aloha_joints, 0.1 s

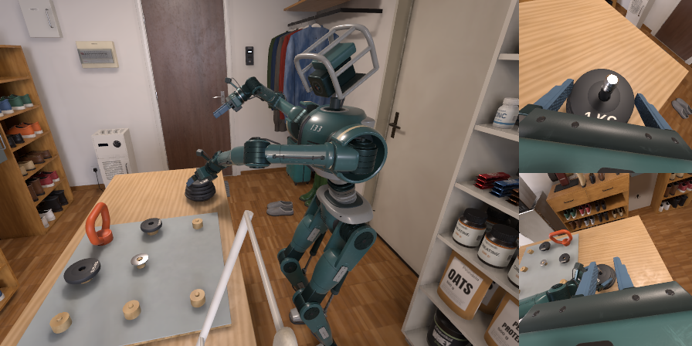R joints 133 82 -99 133 -106 75 54, 444 -311 374, 82 1 -57, 0 -100 -1, 30. L joints 92 -14 -117 63 -118 26 55, 549 -244 91, 49 -58 -65, -77 -64 0, 110. Torso joints 425. Base. Camera 500 898 632, -19 -89 -42, -98 21 -1
[1.599, -0.241, -2.040, 1.091, -2.064, 0.451, 0.967, 1.00, 2.316, 1.424, -1.726, 2.313, -1.849, 1.314, 0.937, 0.27, 0.425, 0.000, 0.000, 0.000]

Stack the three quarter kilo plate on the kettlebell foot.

[1.664, -0.119, -1.998, 1.318, -2.195, 0.536, 1.115, 1.00, 2.317, 1.425, -1.726, 2.313, -1.849, 1.314, 0.937, 0.27, 0.425, 0.000, 0.000, 0.000]
